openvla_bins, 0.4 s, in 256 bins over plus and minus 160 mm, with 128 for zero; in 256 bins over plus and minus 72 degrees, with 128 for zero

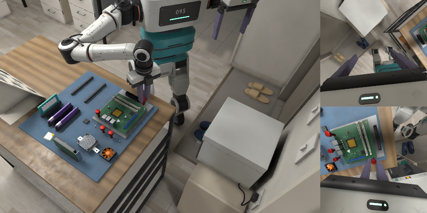R -72 -35 1033, -6 62 78, 83 -41 39, 18. L 293 -313 1007, -6 62 78, -92 26 -28, 128. Base. Camera 903, 6 -62 -78

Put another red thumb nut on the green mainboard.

129 136 146 129 118 116 0 128 128 128 128 128 128 255 128 128 128
